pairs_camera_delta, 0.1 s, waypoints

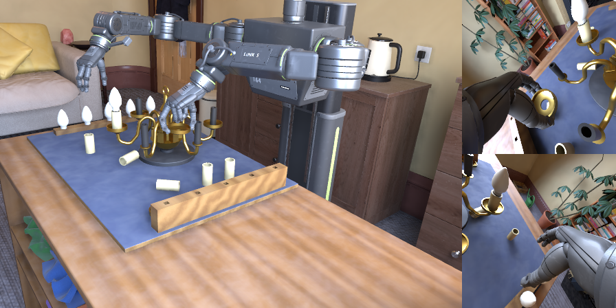R -423 -213 1282, -4 91 40, -45 35 -83, 73, tips 13 -4 104, 20 82 105, 5 82 105, -9 34 56, -18 33 50. L -131 -67 1039, -7 91 40, 90 -11 42, 51, tips 13 -6 105, 20 -70 105, 5 -70 105, -8 -35 47, -18 -35 43. Base. Camera 521, 4 -92 -40

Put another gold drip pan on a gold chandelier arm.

R: position x=+0 y=+0 z=+1 rotation rx=-0.1 ry=-0.4 rz=-0.1 grip=-1 thumb thumb_x=+0 thumb_y=+0 thumb_z=+0 index index_x=+0 index_y=+0 index_z=+0 middle middle_x=+0 middle_y=+0 middle_z=+0 ring ring_x=+0 ring_y=+0 ring_z=+0 little little_x=+0 little_y=+0 little_z=+0 | L: position x=+41 y=-37 z=+39 rotation rx=-0.5 ry=-1.1 rz=-2.4 grip=-15 thumb thumb_x=+0 thumb_y=-14 thumb_z=-1 index index_x=-1 index_y=+7 index_z=+0 middle middle_x=+0 middle_y=+5 middle_z=-1 ring ring_x=+0 ring_y=+1 ring_z=+0 little little_x=+0 little_y=+0 little_z=+0 | base forward=+0 left=+0 turn_left=+0.0
